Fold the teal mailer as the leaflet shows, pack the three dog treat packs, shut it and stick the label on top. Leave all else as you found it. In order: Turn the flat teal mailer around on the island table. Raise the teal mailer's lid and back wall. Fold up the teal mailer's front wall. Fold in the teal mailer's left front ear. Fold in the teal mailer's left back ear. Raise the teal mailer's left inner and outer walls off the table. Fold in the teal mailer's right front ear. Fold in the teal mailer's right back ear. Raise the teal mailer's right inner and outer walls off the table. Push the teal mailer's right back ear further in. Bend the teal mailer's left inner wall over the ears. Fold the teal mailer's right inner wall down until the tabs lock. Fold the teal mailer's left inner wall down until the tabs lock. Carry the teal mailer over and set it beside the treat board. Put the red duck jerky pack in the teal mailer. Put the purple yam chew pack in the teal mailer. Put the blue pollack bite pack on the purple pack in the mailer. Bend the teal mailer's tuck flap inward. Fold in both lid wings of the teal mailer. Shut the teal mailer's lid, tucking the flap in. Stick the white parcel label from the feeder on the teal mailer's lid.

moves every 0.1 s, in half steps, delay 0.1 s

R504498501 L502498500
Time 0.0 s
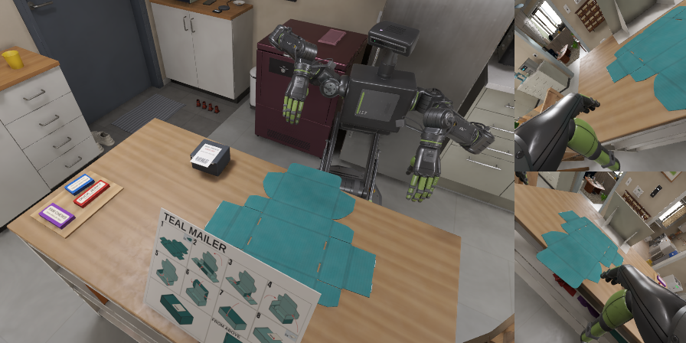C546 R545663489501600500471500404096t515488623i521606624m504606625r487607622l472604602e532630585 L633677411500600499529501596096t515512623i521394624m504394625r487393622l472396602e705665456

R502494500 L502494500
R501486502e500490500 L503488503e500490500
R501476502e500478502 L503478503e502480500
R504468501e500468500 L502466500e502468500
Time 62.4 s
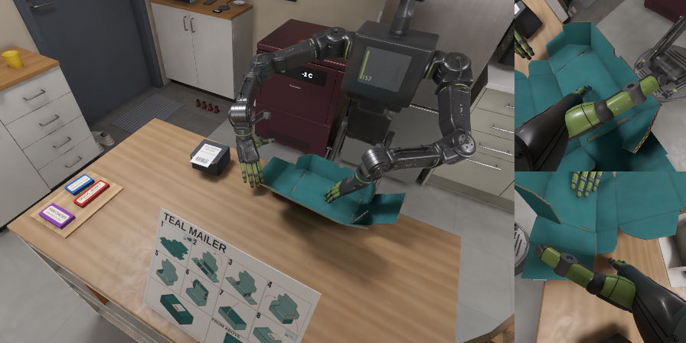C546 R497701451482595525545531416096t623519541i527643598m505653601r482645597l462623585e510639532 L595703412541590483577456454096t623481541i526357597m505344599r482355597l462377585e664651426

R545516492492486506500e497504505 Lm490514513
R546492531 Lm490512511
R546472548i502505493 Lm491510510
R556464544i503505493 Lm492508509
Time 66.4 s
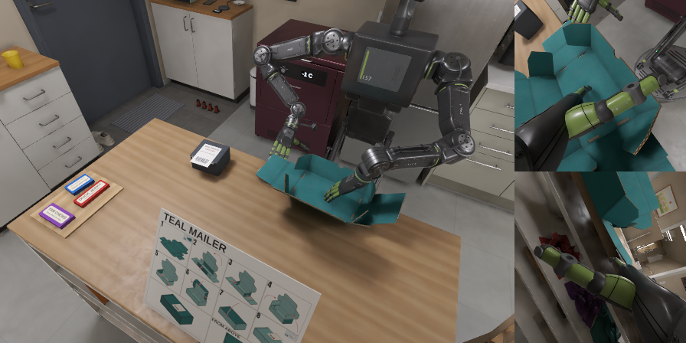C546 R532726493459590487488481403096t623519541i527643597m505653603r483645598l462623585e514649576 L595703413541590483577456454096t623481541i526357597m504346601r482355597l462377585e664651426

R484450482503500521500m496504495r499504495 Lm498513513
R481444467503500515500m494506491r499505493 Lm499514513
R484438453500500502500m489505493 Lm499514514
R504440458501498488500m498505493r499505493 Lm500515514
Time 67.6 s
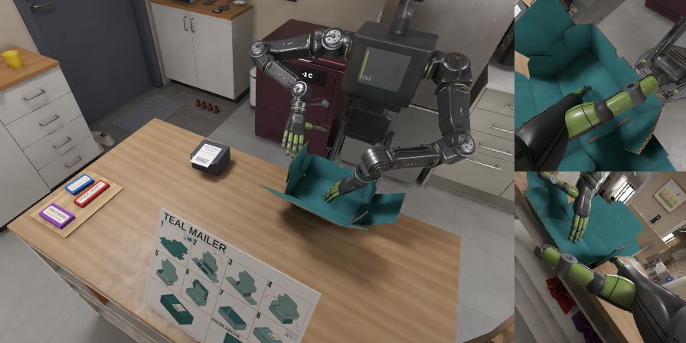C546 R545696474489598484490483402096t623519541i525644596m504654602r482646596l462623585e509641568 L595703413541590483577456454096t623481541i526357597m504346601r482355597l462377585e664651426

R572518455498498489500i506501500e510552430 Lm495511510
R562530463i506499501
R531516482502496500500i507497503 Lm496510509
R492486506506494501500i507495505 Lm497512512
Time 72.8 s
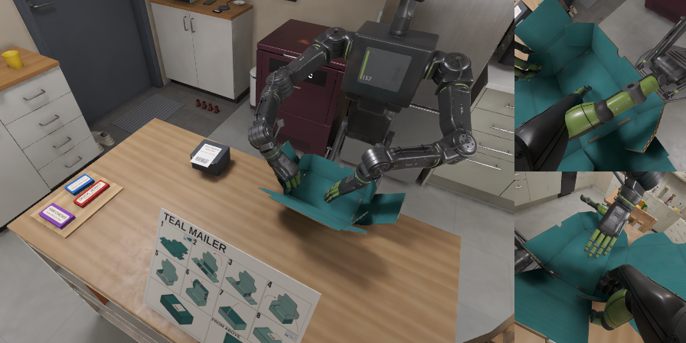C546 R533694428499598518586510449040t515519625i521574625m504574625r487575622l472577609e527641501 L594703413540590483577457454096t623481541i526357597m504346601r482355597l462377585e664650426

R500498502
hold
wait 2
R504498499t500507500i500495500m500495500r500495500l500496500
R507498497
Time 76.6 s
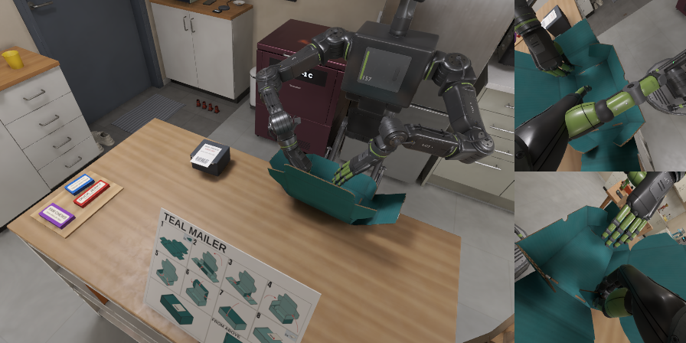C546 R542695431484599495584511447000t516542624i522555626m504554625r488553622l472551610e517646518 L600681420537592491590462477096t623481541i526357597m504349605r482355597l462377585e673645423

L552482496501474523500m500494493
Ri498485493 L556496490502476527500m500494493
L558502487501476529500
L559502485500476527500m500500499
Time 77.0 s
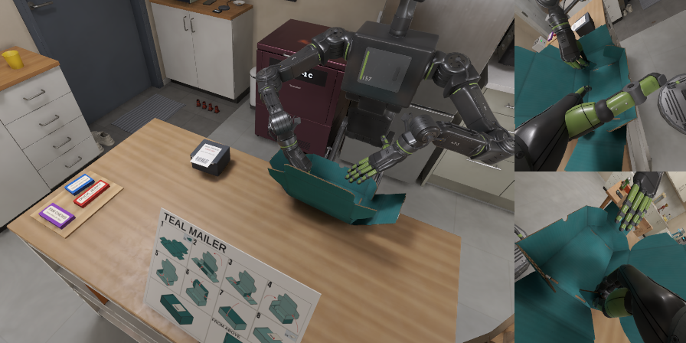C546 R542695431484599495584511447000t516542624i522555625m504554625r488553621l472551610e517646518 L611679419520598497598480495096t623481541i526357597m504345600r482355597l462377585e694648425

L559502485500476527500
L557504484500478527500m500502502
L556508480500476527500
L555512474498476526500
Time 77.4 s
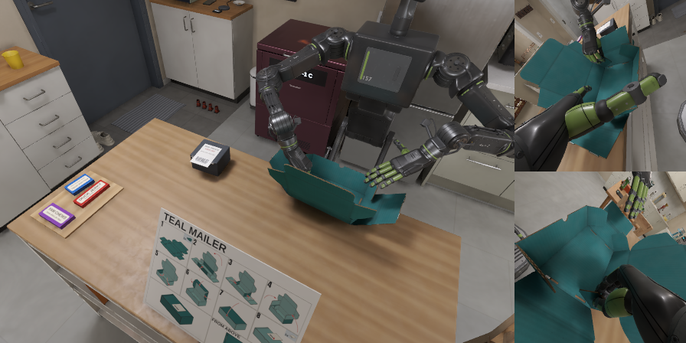C546 R542695431484599495584511447000t516542624i521555625m504554625r488553621l472551610e517646518 L623680415499600498599501513096t623481541i526357597m504346601r482355597l462377585e716648433

L551518465494474525500
L550522454493472523500
L549524450493472523500
L546528451493474523500
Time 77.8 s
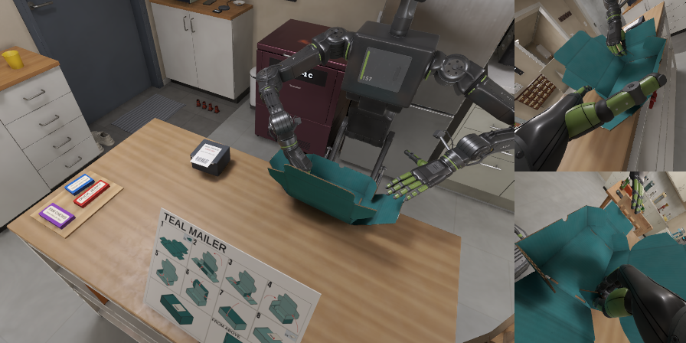C546 R542695431484599495584511447000t516542624i521555625m504554625r488553621l472551610e517646518 L633683407484598493594518530096t623481541i526357597m504346601r482355597l462377585e734642444

L543540455491478521500
L536552461492482515500
L527568471499490504500e498514501
L514580483505498497500e485530492
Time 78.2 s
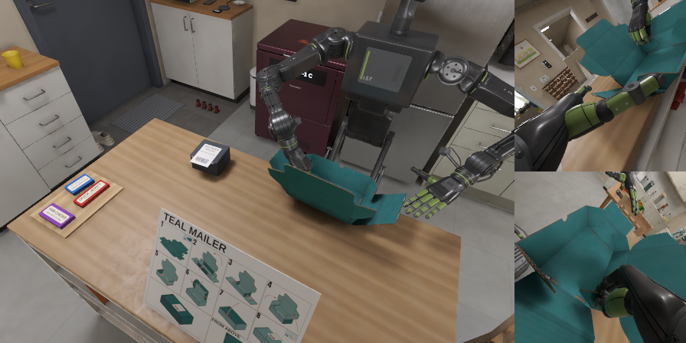C546 R542695431484599495584511447000t516542624i521555625m504554625r488553621l472551610e517646518 L643694395471594484583533544096t623481541i526357597m504346602r482355597l462377585e740638450

L495578503503502495500
L483570521503502495500
L485540519503502497500
Rm501495498r500498499
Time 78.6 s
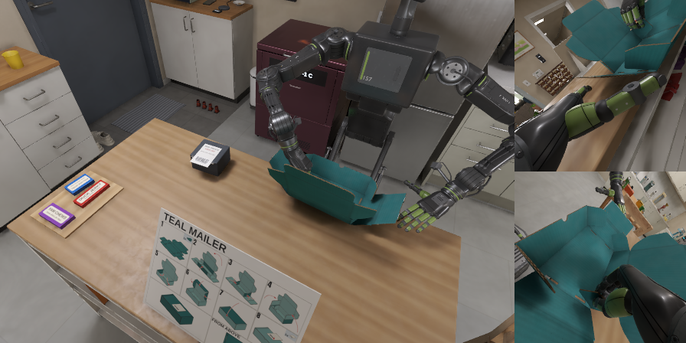C546 R542695431484599495584511447000t516542624i521555625m504554625r488552621l472551610e517646518 L642711396474596488585529545096t623481541i527357597m504346602r482355597l462377585e737646449

L499496504
hold
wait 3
L501496502
hold
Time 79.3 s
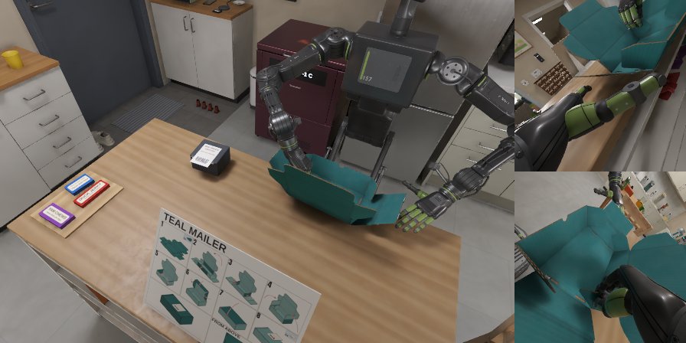C546 R542695431484599495584511447000t516542624i521555625m505554625r488552621l472551610e517646518 L642711396474596488585528544096t623481541i527357597m504346602r482355597l462377585e736647449

hold
hold
Lt495516515
Lt494525512
Lt492527510
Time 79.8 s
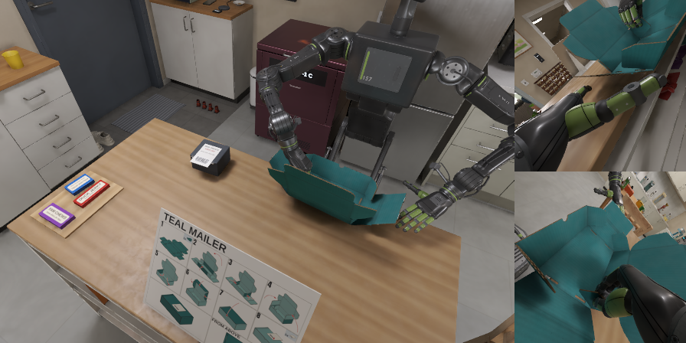C546 R542695431484599495584511447000t516542624i521555625m505554625r488552621l472551610e517646518 L642711396474596488585528544096t623481542i527357597m504346602r482355597l462377585e736647449

Lt490521511
Lt489515513
Lt488510518
Lt486508518
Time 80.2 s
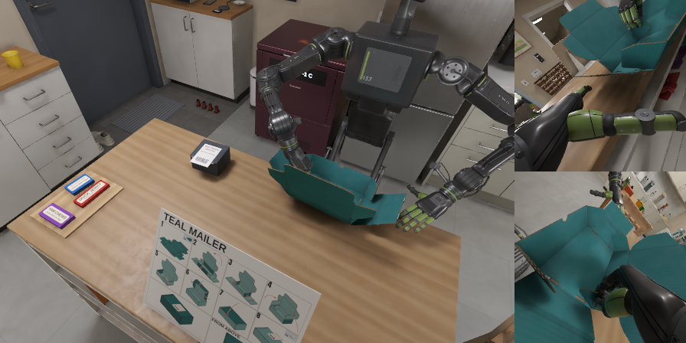C546 R542695431484599495584511447000t516542624i521555625m505554625r488552621l472551610e517646518 L642711396474596488585528544096t611514562i527357597m504346602r482355597l462377585e736647449

hold
hold
L488480509497500503500
L473462520494500507500
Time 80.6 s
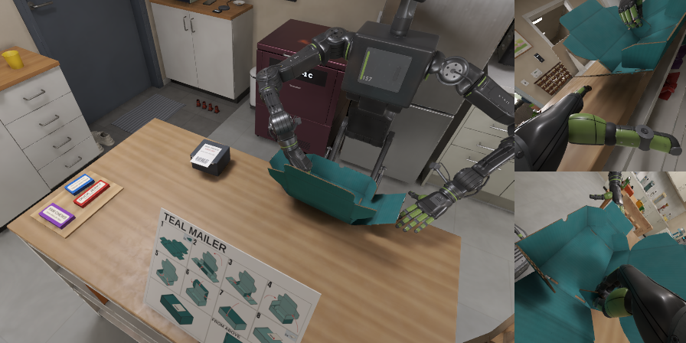C546 R542695431484599495584511447000t516542624i521555625m505554625r488552621l472551610e517646518 L642711396474596488585528544096t597522579i527357597m504346602r482355597l462377585e736647449

L464454533493500511500
L458452541493498513500
L448452546493498511500
R501500504498500500500 L440458548494500509500
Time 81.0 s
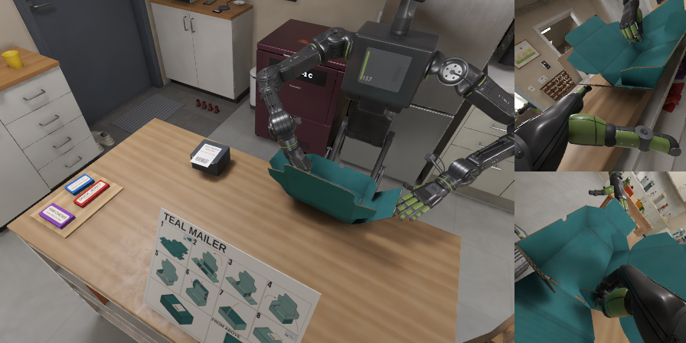C546 R542695431484599495584511447000t516542624i521555625m505554625r488552621l472551610e517646518 L635702402467593484582537543096t597522580i526357597m504346602r482355597l462377585e737648451

R504504507491500504500e492500515 L434470546494500507500i501499499
R508508510486500509500 L432480546494500507500i502499498
R507512514483500510500 L435490542494500507500i503498498
R509514514481500512500 L438502539497500505500
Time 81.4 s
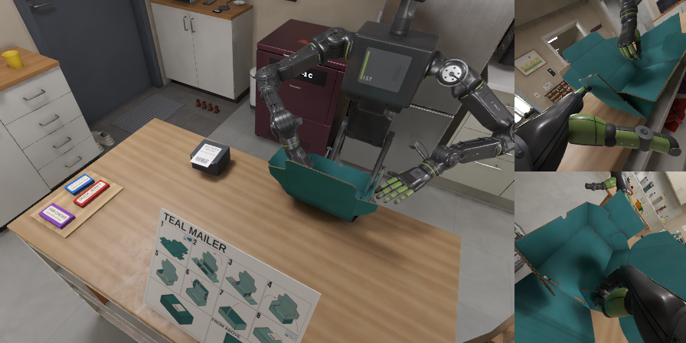C546 R543696431481598489584510446000t516542624i521555625m505554625r488552621l472551610e516646521 L621696412462590480580543542096t597522580i526357597m504346602r482355597l462377585e731662454

R509516512481502512500 L442514538i503500500
R508516510483502510500 L447524535i502501501
R504512507490500506500t501524489i498483493m500496499r499500500 L452538530i502502502
L459544525i502502502
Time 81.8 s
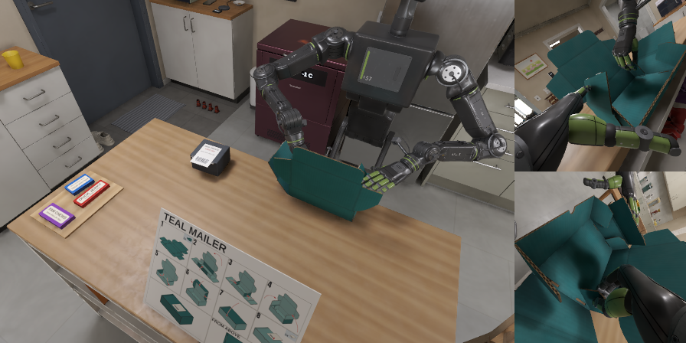C546 R545698433473593476582510444000t516542624i521555625m505553625r488551621l472551610e514648528 L608698419460589479578546542096t597522580i527356596m504346602r482355597l462377585e720676458

L477530517i502503503
Rr501498499 Li502504505
Lt500499501i503506507
L500504502t504498497i504507508
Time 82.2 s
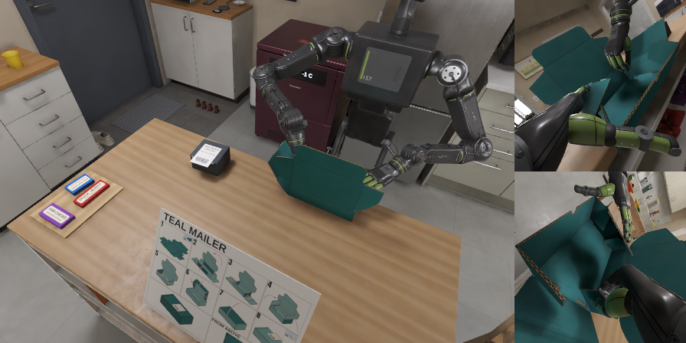C546 R546698433472593475582509444000t515543624i518556626m505554626r487551621l472551610e514649528 L603704423459589479578546542096t597522580i526355595m504346602r482355597l462377585e715681461

Lt504494499i505508508
Lt506483502i506508507
Lt499479511i507506505
Lt495479515
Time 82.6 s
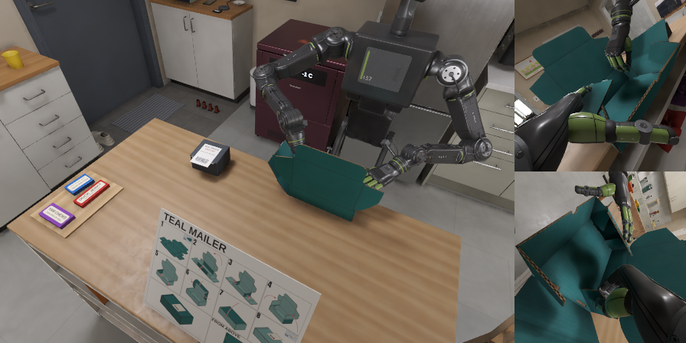C546 R546698433472593475583509444000t515543624i518556626m505554626r488551621l472551610e514649528 L603703422459588478578547542096t603511580i527358598m504346602r482355597l462377585e715681461

L501506504t489470518i505504503
Ri502481492r500499500 Lt486463518i500501502
Lt490469511i495499501
Ri499483492 Lt498480501i491500501
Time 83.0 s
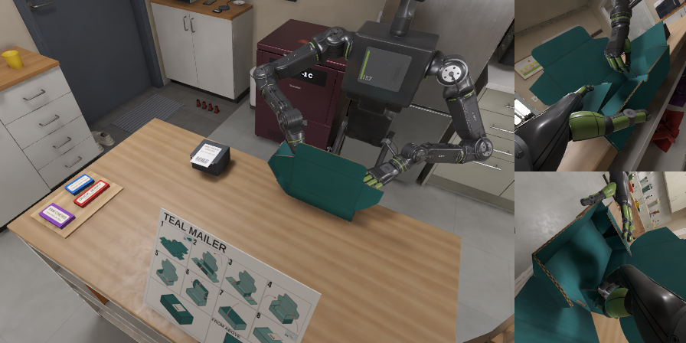C546 R545699434472593475582510444000t517542624i526555626m505553625r488551621l472551610e514649528 L603703423459589479578546542096t593476599i530359599m504346602r482355597l462376585e715681461

R502502500i492488495m500498499r500499500 Lt501487495i489499498
Lt500482493i491499498
Ri495485493r500498499 Lt492487501i496499498
Ri496483492m500496498 Lt488492507i504501501m500501501
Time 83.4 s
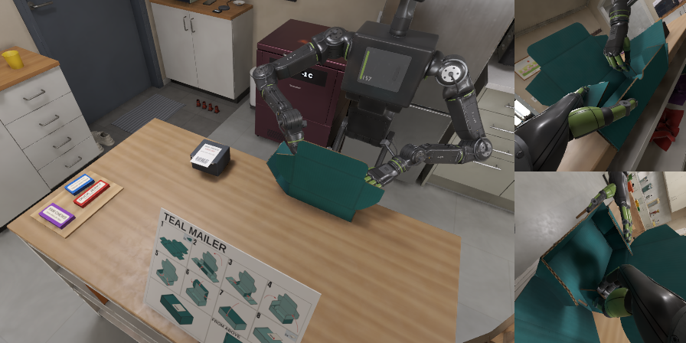C546 R545699434472593475582510444000t516542624i523556626m504554626r488551621l472551610e514649529 L602704423459589479579546542091t593456595i519355595m504346601r482355597l462377585e715681461

Lt481490510i512503504m500502503
Lt480487507i513505506m501503504
Li512507507m501504504
Rt503523489i502482492r501497499 Li509508507m501502501
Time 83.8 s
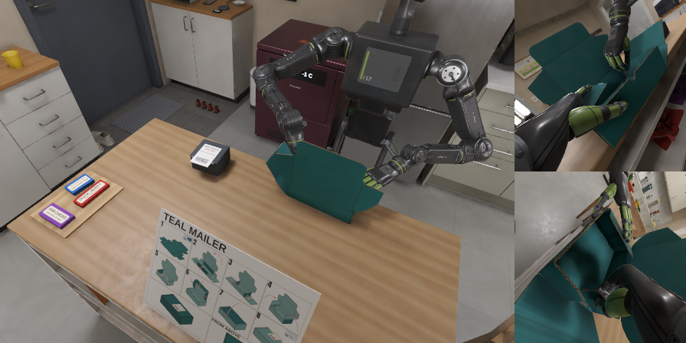C546 R545699433472593475582510444000t514542624i518556625m504554626r487551621l472551610e514649528 L603704423460589479579546542080t575446604i530356597m504347603r482355597l462377585e715681461

Li503506505m500499498
Li496502502
Rt500525488i494486494m500498499r500499500
hold
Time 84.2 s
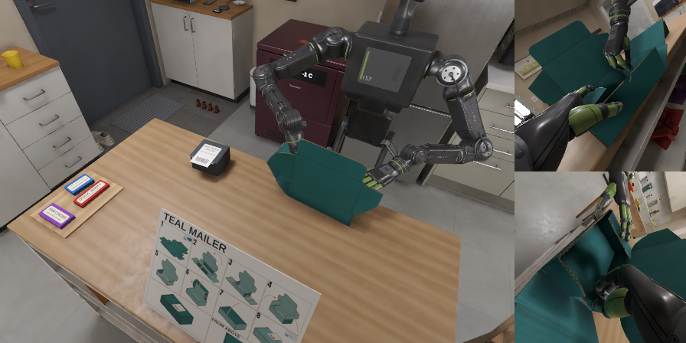C546 R545699433472593475582510444000t518540625i528553625m504552625r488549621l472551610e514649529 L603704423460589479579545542074t570443605i534361600m505348603r482355597l462377585e715681461

Li494495496l498501500
Rt500525489i495484493r501497499 Lt496499501i491495495
Lt495499503i489495494
Lt494500504m500499500
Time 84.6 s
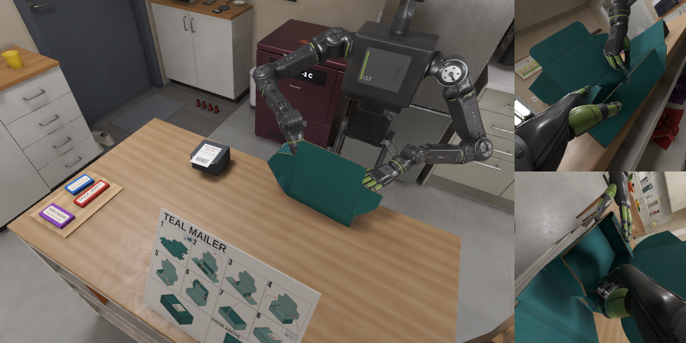C546 R545699433472593475582510444000t515542624i522555626m504553625r488550621l472551610e514649528 L603704423460589479579546542076t567441606i524355595m504347602r482355597l460378585e715681461

Lt493500503i499495493
Lt491498502i508496493
hold
Rt503523489i500482492m500496498r500496498
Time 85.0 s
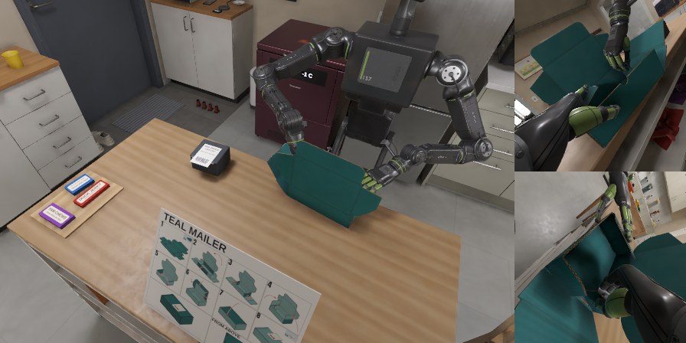C546 R545699433472593475582510444000t514542624i520556626m504554625r488550621l472551610e514649528 L603704423460589479579546542079t560442610i524352590m503345600r482355597l460378585e715681461

hold
hold
Rt501525488i494485493m500498499
hold
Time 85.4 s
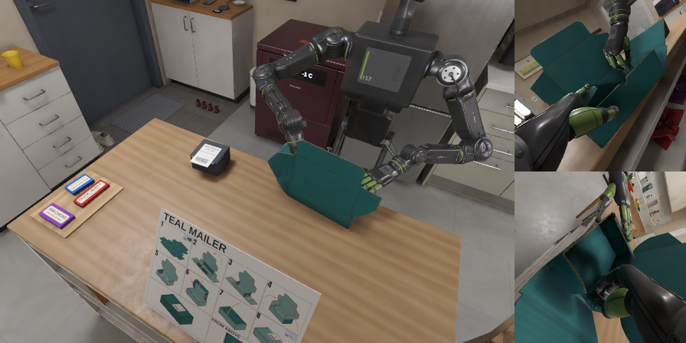C546 R545699433472593475582510444000t517540625i527553625m504552625r488549621l472551610e514649529 L603704423460589479579545542079t558442610i527352591m503345600r482355597l460378585e715681461

hold
hold
hold
R506506501492508506500 L497502487500504500500
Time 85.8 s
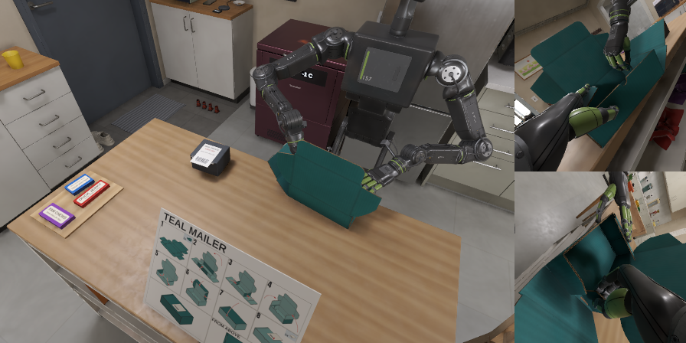C546 R545699433472593475582510444000t516541624i524554625m504553625r488549621l472551610e514649528 L603704423460589479579545542079t558442610i527352591m503345600r482355597l460378585e715681461

R510512500488516509500t501525489i496484493r501496498 L494504472500510500500
R510516502490512506500 L494510464500510498500i500502502m501499498
R506518501 L494518464500508498500m502496494
R501518502 L496534472i500500501m501495493
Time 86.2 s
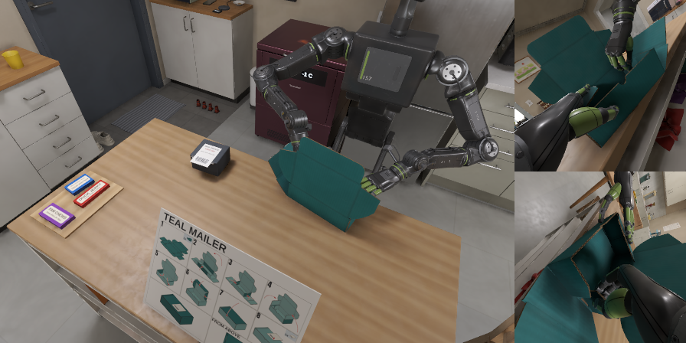C546 R546700433466589471577509437000t516541624i524554625m504552625r488549620l472551610e514651530 L602706417458589481581546537078t559442610i527354593m505345600r482355597l460378585e715677455

R501516502502500500500 L500544482i501496494
Ri495483492m500499500r500498499 L502534492500500498500m499498497
R501516504 Li500500499m499503504r498506508l501503504
hold
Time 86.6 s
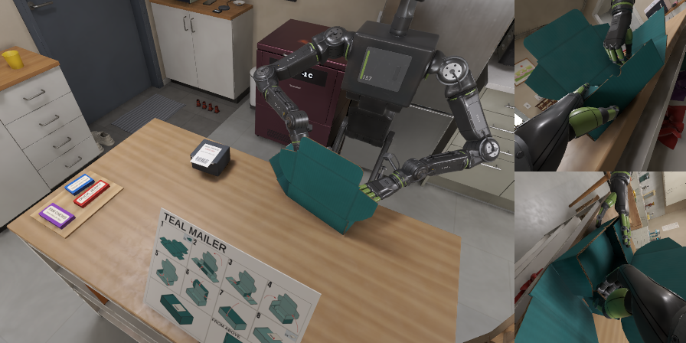C546 R547701433466589470577509437000t514541624i518555625m504553625r488549620l472551610e514651530 L601711414457588480581547534081t559442610i528351589m505341595r484351591l459375582e714676453

R496512501i504484494r501496498
hold
hold
Ri498483492r500497499
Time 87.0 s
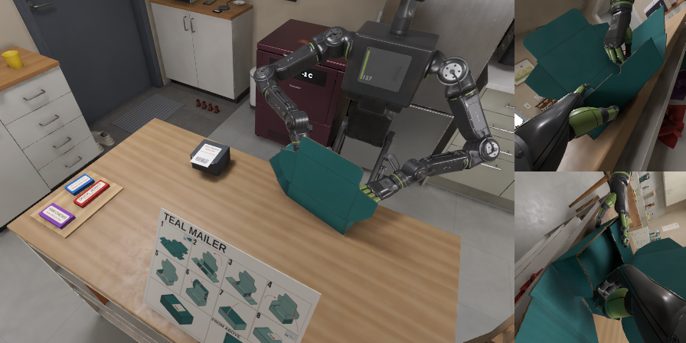C546 R547701433465589470577509437000t515541624i521555626m504553625r488549620l472551610e514651530 L601711414457588480581547534079t559442610i527353592m504344599r484352594l458377585e714677453

hold
R500512502t501515495i499489496r500498499
R500504500502500500500t502502500i505498500m500499500r501500500
R500498500500500500500t502498500i505501500m500502500r500502500l500502500
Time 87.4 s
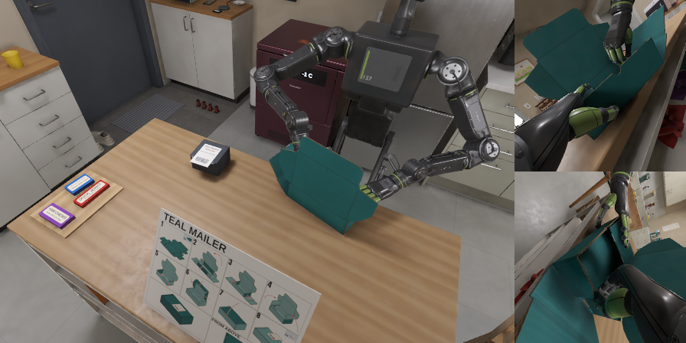C546 R547701433466589470577509437000t514541624i519555626m504553625r487549621l472551610e514651530 L601711414457588480581547534079t559442610i527353592m504344599r484352594l458377585e714677453

Rt501496500i501504500m500504500r500504500l500504500
R499484504501502494500t500493500i501508500m500509500r500508500l500509500
R494446509506508483500t500479499i500520499m500519500r500518501l500523500
R488416516510510476500t500474500i500522500m500523500r500529501l500528500
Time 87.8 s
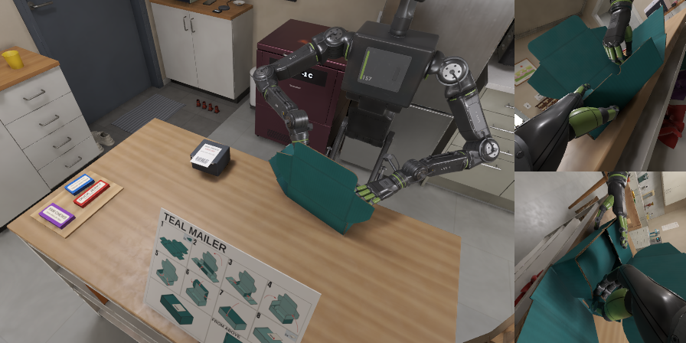C546 R547699434468591472577507436011t515534625i522561626m504559625r488555621l472557610e514651530 L601711414457588480581547534079t559442610i527353592m504344599r484353595l458377584e714677453

R484416525511508472500t500480500i499518500m500518500l501520500
R478430534512506468500t500490500i499509500m500511500l501512499
R474448541512502468500r500505500
R471458545510498467500r500502500e486484542
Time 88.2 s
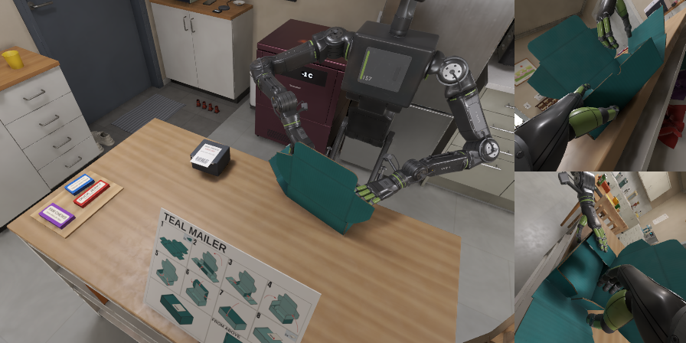C546 R544683440488597481573496432054t515512625i522582626m503581625r488581622l472583610e510644535 L601711414457588480581547534079t559442610i527353592m504344599r484353595l458377584e714677453

R470464549510498467500e488486542
R465472552507498471500l500501500e492494545
R454488557502498476500e493496558
R442500563496498483500
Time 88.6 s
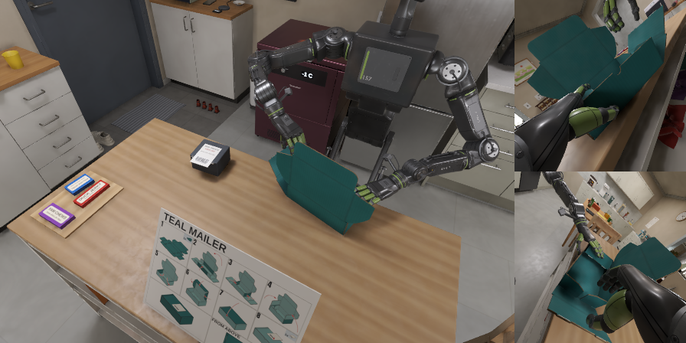C546 R537676451511598486572483433056t515511625i521583625m503582625r488583622l472585609e508642544 L601711414457588480581547534079t559442610i527353592m504344599r484353595l458377584e714677453

R433508567493500488500
R434518565492500490500
R439532560492500490500
R452550546494500492500
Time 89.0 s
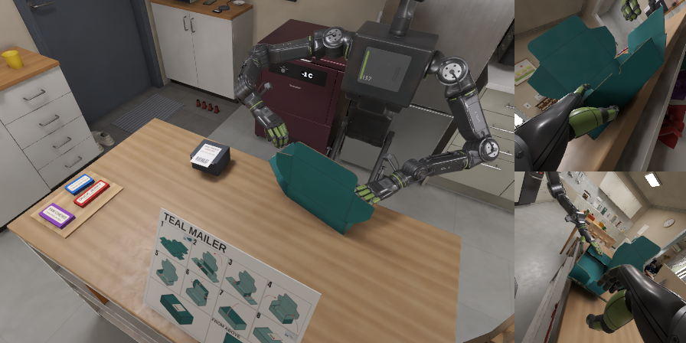C546 R523679465521596480570471434056t515511625i521583625m503582625r488583622l472585609e508641560 L601711414457588480581547534079t559442610i527353592m504344599r484353595l458377584e714677453

R476572525495500495500
R500572502495500495500
R521536480
R534502467
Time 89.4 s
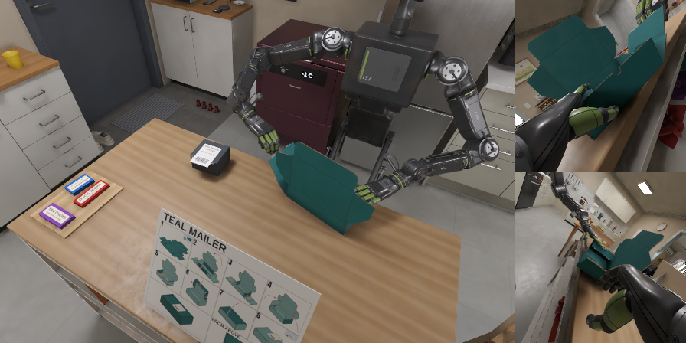C546 R519693469526594476568465435056t515511625i521583625m503582625r488583622l472585609e510645564 L601711414457588480581547534079t559442610i527353592m504344599r484353595l458377584e714677453

R542488462e498502475
R541484464e496498472
R536476467m501500500
R536470469
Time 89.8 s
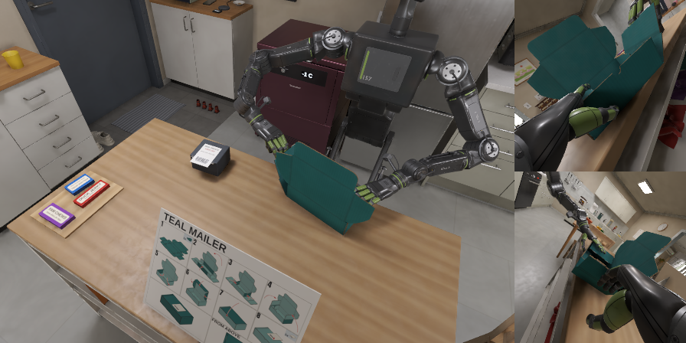C546 R527690461525594476568465436056t515511625i521583625m503582625r488583622l472585609e509647559 L601711414457588480581547534079t559442610i527353592m504344599r484353595l458377584e714677453

R534468469
R534470469
R533478471
R533484471
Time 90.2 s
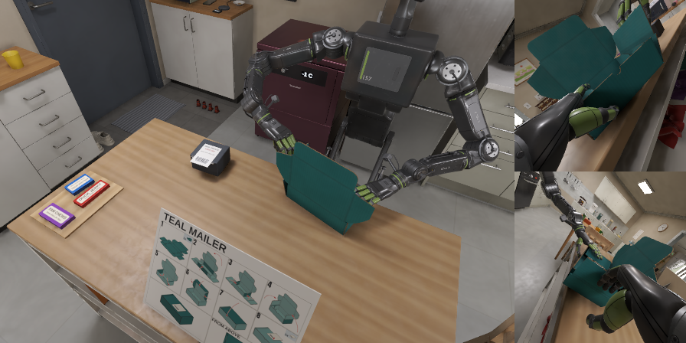C546 R534684454525594476568466435056t515511625i521583625m504582625r488583622l472585609e509647554 L601711414457588480581547534079t559442610i527353592m504344599r484353595l458377584e714677453

R534486469m499501500
R536488467
R544492461503500503500
R549502456507500506500e506498448
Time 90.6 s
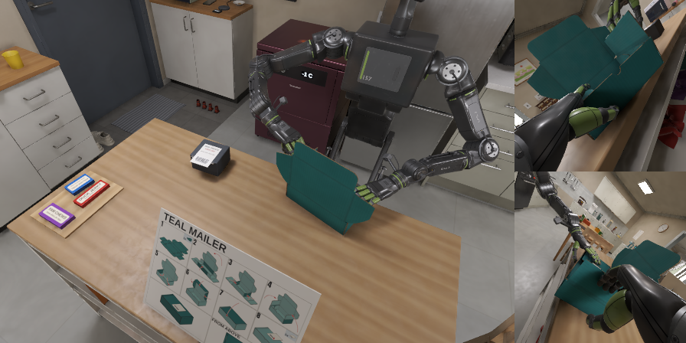C546 R542682447525594477568466435056t515511625i521583625m504582625r488583622l472585609e510648548 L601711414457588480581547534079t559442610i527353592m504344599r484353595l458377584e714677453

R549514456506500508500e509498445
R542530462510500511500
R531548474515500516500
R519558482518500521500i499503500m501502500
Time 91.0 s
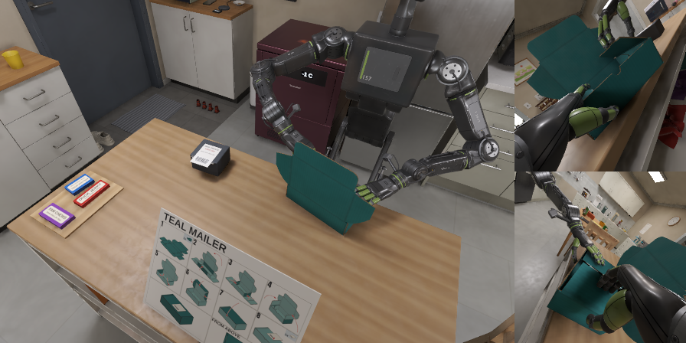C546 R550685439519597482570474434054t515511625i521580625m503582625r488583622l472585609e512648536 L601711414457588480581547534079t559442610i527353592m504344599r484353595l458377584e714676453

R505562487521500523500i499503500
R496560489520500521500i500501500
R494556492513500515500i500499500
R493548496508500508500i500499500
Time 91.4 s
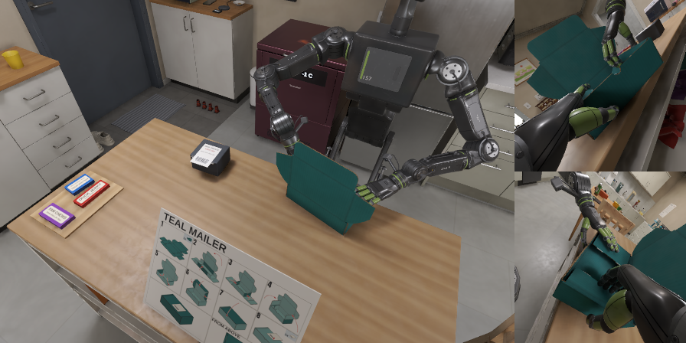C546 R552698436504600497573495432057t515511625i521583625m505584625r488583622l472585609e515649526 L601711414457588480581547534079t559442610i527353592m504344599r484353595l458377584e714676453

Ri500499500m500499500
R498506501
R500500502500500502500m499498500
hold
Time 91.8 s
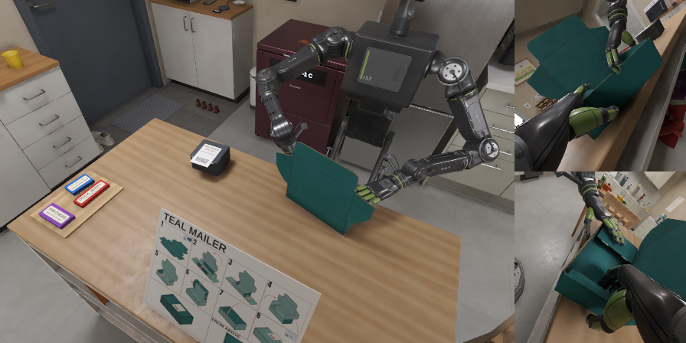C546 R550705435501600500573500431057t515511625i521583625m504584625r488583622l472585609e517650523 L601711414457588480581547534079t559442610i527353592m504344599r484353595l458377584e714677453

Ri500498500
Rt500505500i500499500m500500501r500495500l500495500
Ri501500500m500501500
Ri500501500r500495500l500495500
Rt500504500i500501500r500501500l500495500
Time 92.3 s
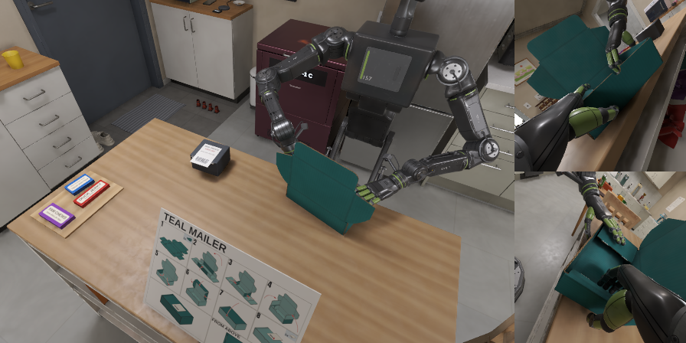C546 R551705435500600500573500432054t515515625i521583625m504584626r488580622l472581609e517650523 L601711414457588480581547534079t559442610i527353592m504344599r484353595l458377584e714676453

Rt500504500i499500500r500501500l500495500
Rt500504500l500495500
Rt500504500l500495500
Rt500504500l500495500
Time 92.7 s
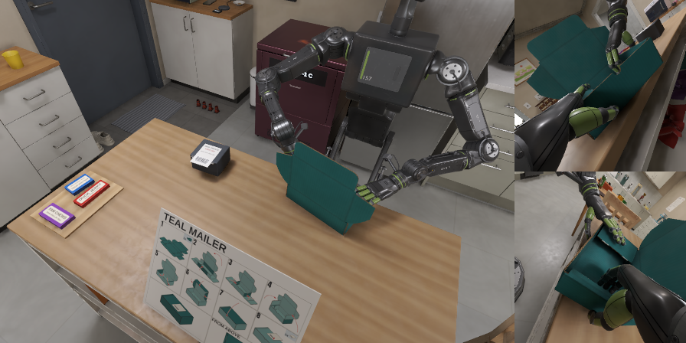C546 R550705435500600500573500432050t515519625i521584625m504585625r488581622l472575609e516650523 L601711414457588480581547534079t559442610i527353592m504344599r484353595l458377584e714676453

Rt500504500l500495500
Rt500504500l500495500
Rt500504500l501500500
Rt500503499i500498500m500499500l500510500
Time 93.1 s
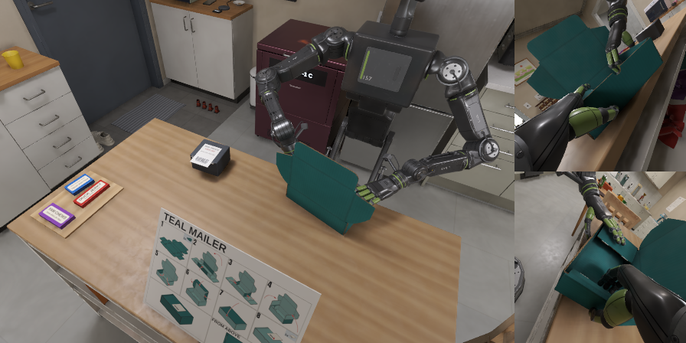C546 R550705435500600500573500432046t515523625i520584625m504585625r488581622l472570609e516650523 L601711414457588480581547534079t559442610i527353592m504344599r484353595l458377584e714676453

Rt500506498i500496500m500498500r500499500
R500500500t500508498i500495500m500497500l500507500
Rt500508498i500494500m500497500l500501500
R502498499t500508499m500497500r500498500l500501500
